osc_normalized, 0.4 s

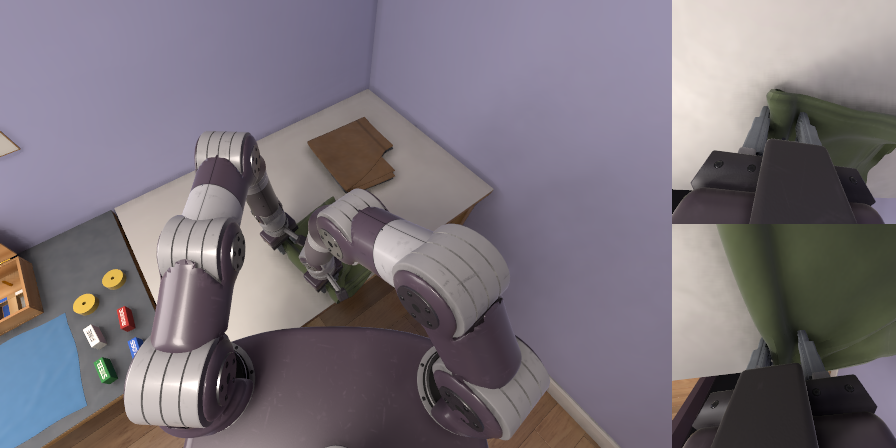R 356 25 798, 9 -9 -99, 71 -69 13, 39. L 479 152 798, 9 -9 -99, 71 -69 13, 39. Base. Head 0 58. Camera 10 1 1664, 53 0 -85, 0 -100 0

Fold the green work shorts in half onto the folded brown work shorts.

[0.026, -0.029, 0.001, -0.065, -0.059, 0.003, 0.46, 0.028, -0.025, 0.001, -0.054, -0.052, 0.002, 0.44, 0.000, 0.000, 0.000, 0.000, 0.000]
